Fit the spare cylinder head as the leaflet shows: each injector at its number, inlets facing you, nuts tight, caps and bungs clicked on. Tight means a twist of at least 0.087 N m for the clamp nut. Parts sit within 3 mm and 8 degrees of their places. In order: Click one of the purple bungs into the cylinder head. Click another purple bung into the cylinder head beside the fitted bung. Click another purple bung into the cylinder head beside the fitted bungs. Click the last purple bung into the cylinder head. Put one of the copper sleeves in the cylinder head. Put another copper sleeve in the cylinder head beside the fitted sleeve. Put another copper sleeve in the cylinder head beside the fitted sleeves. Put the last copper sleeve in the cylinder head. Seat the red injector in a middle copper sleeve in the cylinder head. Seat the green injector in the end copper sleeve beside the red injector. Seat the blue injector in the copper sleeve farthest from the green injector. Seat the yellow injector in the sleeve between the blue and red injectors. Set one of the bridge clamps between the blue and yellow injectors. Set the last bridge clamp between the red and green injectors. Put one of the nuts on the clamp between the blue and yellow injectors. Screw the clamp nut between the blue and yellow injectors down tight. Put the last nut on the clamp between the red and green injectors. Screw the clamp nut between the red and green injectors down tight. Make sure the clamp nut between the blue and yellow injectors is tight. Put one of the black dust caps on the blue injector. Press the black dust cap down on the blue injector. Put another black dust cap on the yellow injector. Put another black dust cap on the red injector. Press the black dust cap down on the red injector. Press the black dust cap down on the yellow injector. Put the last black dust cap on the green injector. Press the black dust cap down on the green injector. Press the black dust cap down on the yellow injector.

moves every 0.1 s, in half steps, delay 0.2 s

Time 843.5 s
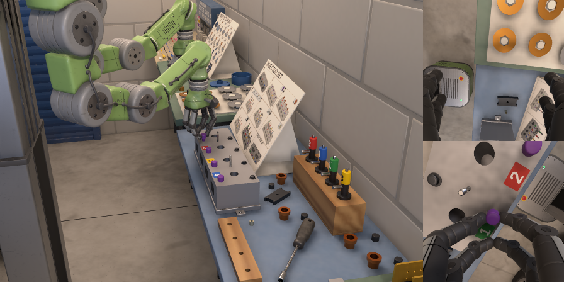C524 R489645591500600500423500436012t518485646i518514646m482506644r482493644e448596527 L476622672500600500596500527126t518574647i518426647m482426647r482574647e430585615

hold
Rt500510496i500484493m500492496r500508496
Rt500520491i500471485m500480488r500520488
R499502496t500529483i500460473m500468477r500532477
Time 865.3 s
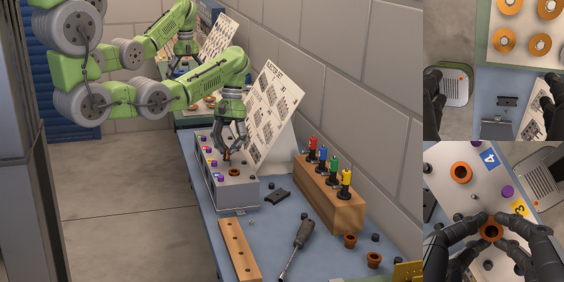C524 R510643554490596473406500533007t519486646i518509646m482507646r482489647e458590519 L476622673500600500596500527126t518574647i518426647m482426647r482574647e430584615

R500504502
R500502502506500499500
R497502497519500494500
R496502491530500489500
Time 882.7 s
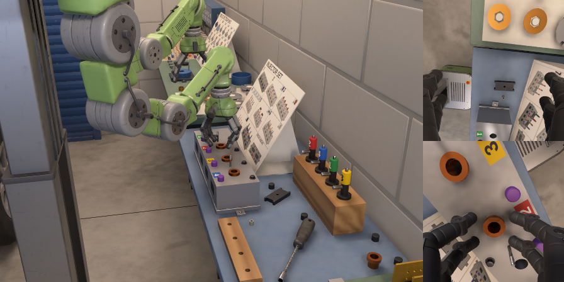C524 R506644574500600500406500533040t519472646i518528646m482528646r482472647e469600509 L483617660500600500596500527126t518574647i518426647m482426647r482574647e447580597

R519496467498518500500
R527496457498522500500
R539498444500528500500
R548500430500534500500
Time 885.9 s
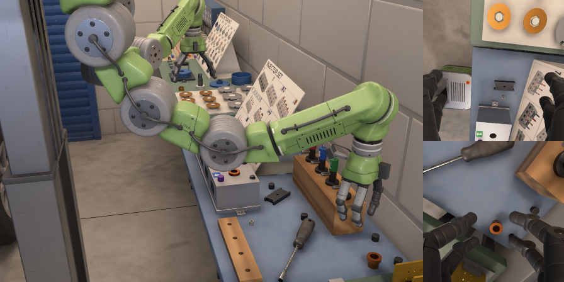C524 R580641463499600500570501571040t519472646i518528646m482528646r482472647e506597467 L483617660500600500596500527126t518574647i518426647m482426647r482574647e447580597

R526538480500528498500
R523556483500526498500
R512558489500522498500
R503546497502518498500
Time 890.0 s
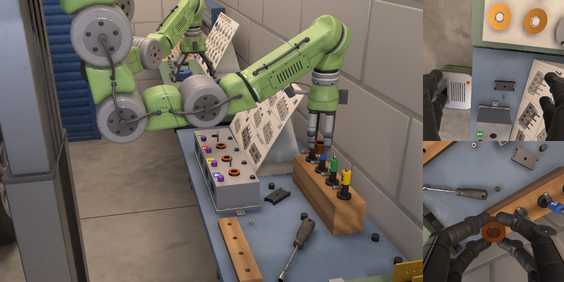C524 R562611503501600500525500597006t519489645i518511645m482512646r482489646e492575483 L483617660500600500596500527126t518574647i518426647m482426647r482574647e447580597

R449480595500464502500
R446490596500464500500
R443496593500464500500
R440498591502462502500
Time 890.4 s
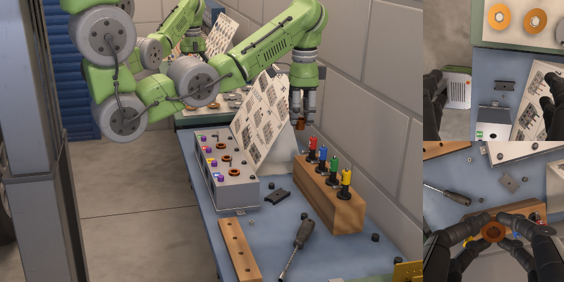C524 R554605520500600500501500600006t519489645i518511645m482512646r482489646e488570489 L483617660500600500596500526126t518574647i518426647m482426647r482574647e447580597

R438502590502462502500
R436506588502464500500
R437514584502464500500
R438526579500462500500
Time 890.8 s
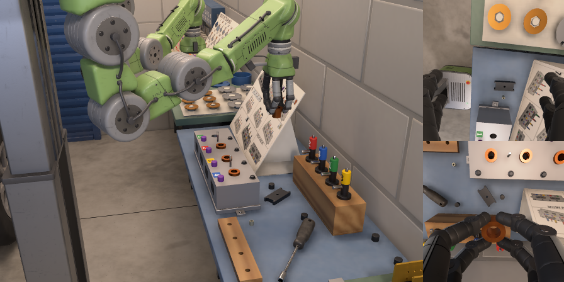C524 R540605543500600500470500595006t519489645i518511645m482512646r482489646e482571499 L483617660500600500596500527126t518574647i518426647m482426647r482574647e447580597

R441536577500462500500
R445544576502462502500
R449550577502462502500
R449552577502462500500
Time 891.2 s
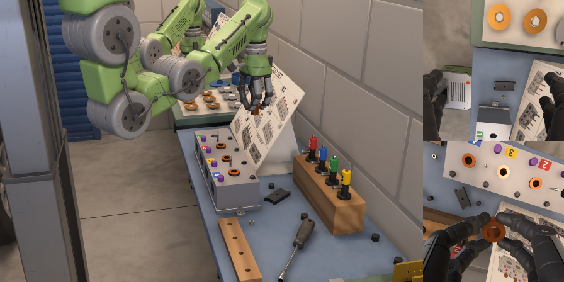C524 R527612560500600499445501584006t519489645i518511645m482512646r482489646e479576507 L483617660500600500596500527126t518574647i518426647m482426647r482574647e447580597

R448554579502462500500
R448554579502462500500
R450552579504462499500
R451550576504462499500
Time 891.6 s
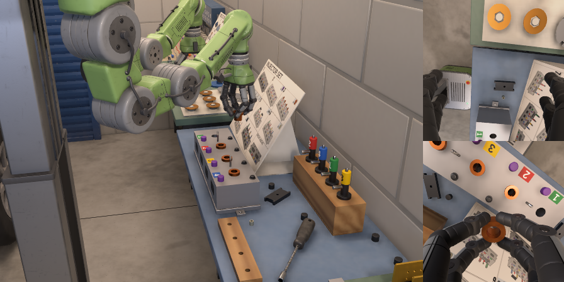C524 R518622576500600499426501567006t519489645i518511645m482512646r482489646e477581514 L483617660500600500596500527126t518574647i518426647m482426647r482574647e447580597

R456546569504466499500
R462540560504470499500
R471532545502478500500
R479524533502484502500
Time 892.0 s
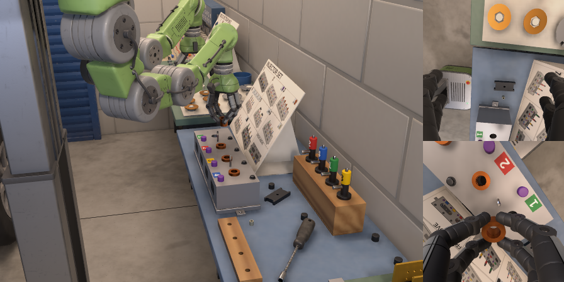C524 R507634594500600499409501542006t519489645i518511645m482512646r482489646e473584526 L483617660500600500596500527126t518574647i518426647m482426647r482574647e447580597

R487512517
hold
Re497472495
hold
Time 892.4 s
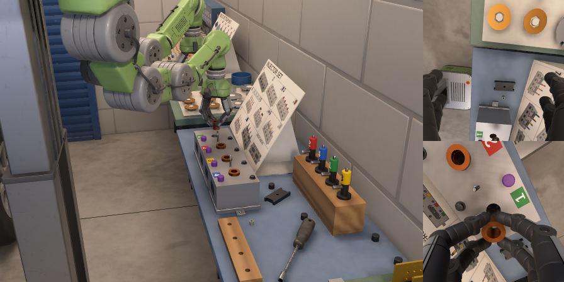C524 R503639601499600499406500533006t519489645i518511645m482512646r482489646e473583530 L483617660500600500596500527126t518574647i518426647m482426647r482574647e447580597

hold
R496504482507500513500
R495512470510500528500
R502516473512500536500
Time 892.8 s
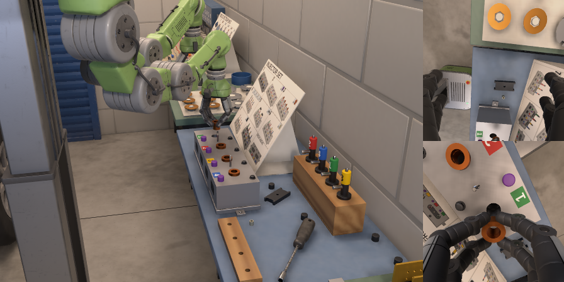C524 R503639600500600500406500533006t519489645i518511645m482512646r482489646e473582529 L483617660500600500596500527126t518574647i518426647m482426647r482574647e447580597

R509512486512500534500
R507510494509500523500
R503510497505500511500
R502508498
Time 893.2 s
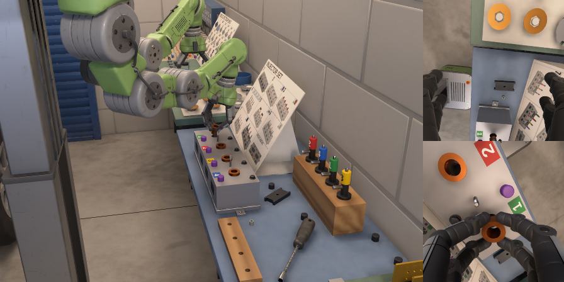C524 R503642597477597508408476532006t519489645i518511645m482512646r482489646e479586524 L483617660500600500596500527126t518574647i518426647m482426647r482574647e447580597

R501504496
R501504494500500498500
R503504495499500494500
R498502498494500483500
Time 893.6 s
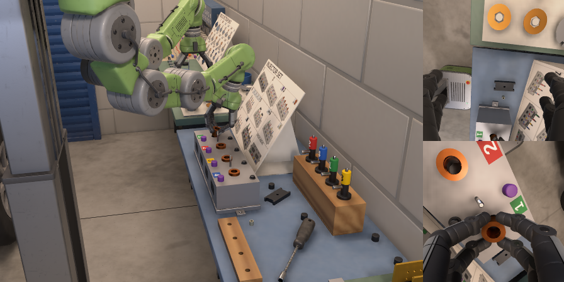C524 R503644597472596510410471532006t519489645i518511645m482512646r482490646e481586524 L482617660500600500596500527126t518574647i518426647m482426647r482574647e447580597

R492502500489500470500
R486502503488500464500
R486504503488500466500
R490502502493500477500
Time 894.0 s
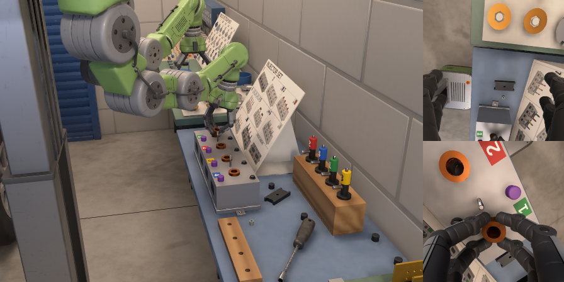C524 R503644596483598506407482533005t519489645i518511645m482511645r482490646e477587525 L483617660500600500596500527126t518574647i518426647m482426647r482574647e447580597

R496502499
hold
hold
hold
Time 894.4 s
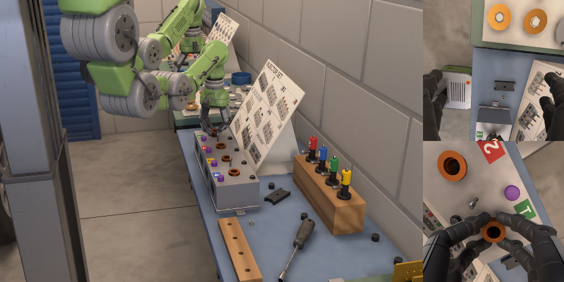C524 R502646597500600500406500533005t519489645i518511645m482511645r482490646e471588526 L482617660500600500596500527126t518574647i518426647m482426647r482574647e447580597

hold
R498502498t500501500i500496499m500497499r500504498
R498504498t500493501i500506500m500506500r500494500
R499504496t499483502i500516501m500516501r500483501
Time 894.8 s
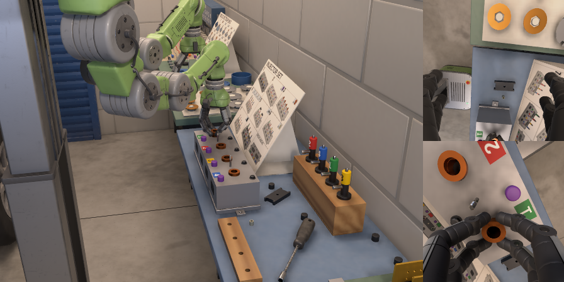C524 R502646597500600500406500533005t519489645i518511645m482511645r482490646e471588526 L483617660500600500596500526126t518574647i518426647m482426647r482574647e447580597

Rt499481501i500519501m500519501r500480501
Rt500486500i500517501m500516501r500483500
R498498498t500491500i500508500m500508500r500488500
R498496498t500498500r500492500
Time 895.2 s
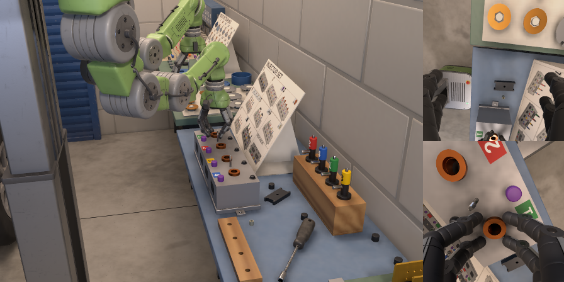C524 R502646597500600500406500533037t518473647i518526647m482526647r482475647e471588526 L483617660500600500596500527126t518574647i518426647m482426647r482574647e447580597

R500488498r500497500
R501474496r500501500
R506460490
R524454480500496500500r500502500
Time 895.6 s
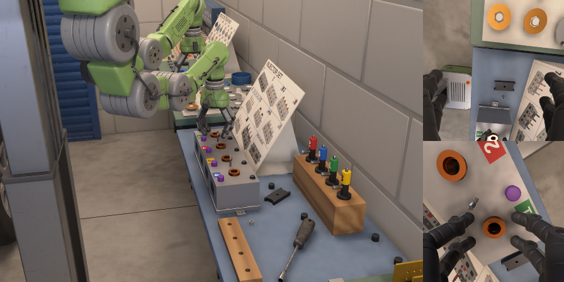C524 R502645597500600500406500533046t518469647i518531646m482531646r482466646e472587526 L483617660500600500596500527126t518574647i518426647m482426647r482574647e447580597

R543452470500490500500
R558448458500486500500r500501500
R569444452500484500500
R574444445498482500500
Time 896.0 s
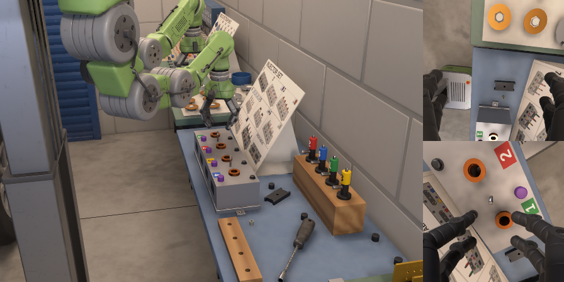C524 R509635593500600501404500529046t518469647i518531646m482531646r482468647e475584523 L482617660500600500596500527126t518574647i518426647m482426647r482574647e447580597

R572448439498482500500
R568460428500484500500
R563474416500484498500
R560486411498484498500
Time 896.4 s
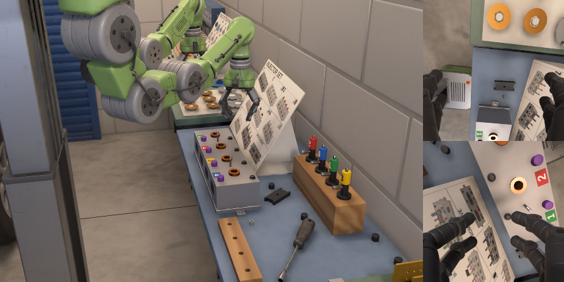C524 R523625583500600501402499518046t518469647i518531646m482531646r482469647e481579519 L483617660500600500596500527126t518574647i518426647m482426647r482574647e447580597

R562494410498484500500
R570500419498482500500
R581500433498482500500
R594498452500482498500
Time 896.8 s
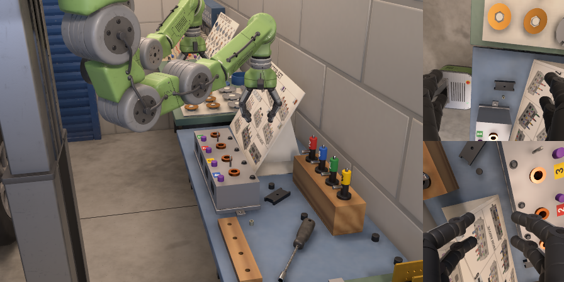C524 R536622565500600501400500506046t518469647i518531646m482531646r482469647e485578509 L482617660500600500596500527126t518574647i518426647m482426647r482574647e447580597

R600500472500482498500
R599502484500480498500
R590506490500482498500
R562514494502488498500
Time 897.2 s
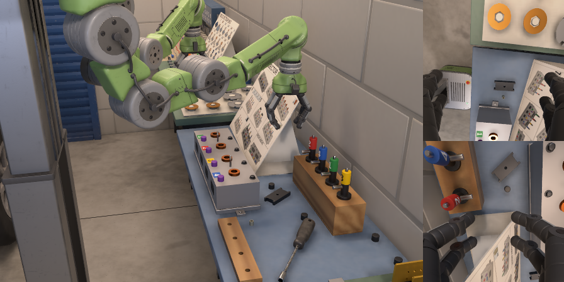C524 R556622554499600500400499492046t518469647i518531646m482531646r482469647e496573507 L483617660500600500596500527126t518574647i518426647m482426647r482574647e447580597

R534520497502494498500
R512516497
hold
hold
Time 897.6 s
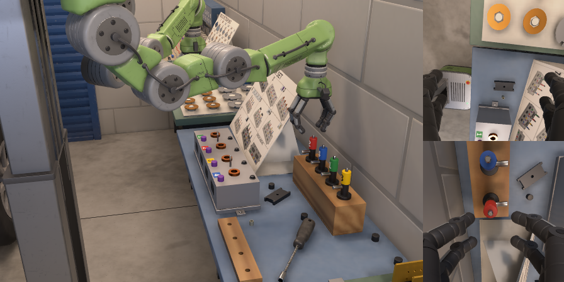C524 R570625553498600500402498482046t518469647i518531646m482531646r482469647e507568510 L483617660500600500596500526126t518574647i518426647m482426647r482574647e446580597

R498498498502500498500
hold
hold
R498522498t500503500i500498500m500498500r500503500
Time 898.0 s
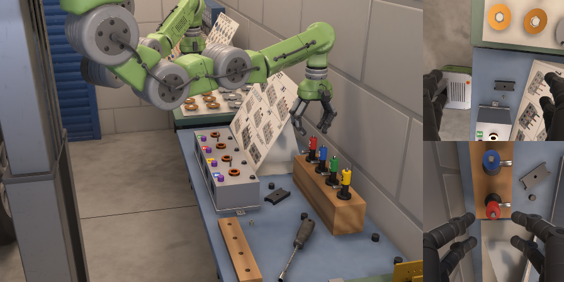C524 R571626553500600500402500482046t518469647i518531646m482531646r482469647e507568510 L482617660500600500596500527126t518574647i518426647m482426647r482574647e446580597

R498546500t500508500i500492500m500492500r500508500e503512503
R498550500t500512500i500488500m500488500r500512500
R498536498t500512500i500488500m500488500r500512500
R498518498t500512500i500488500m500488500r500512500
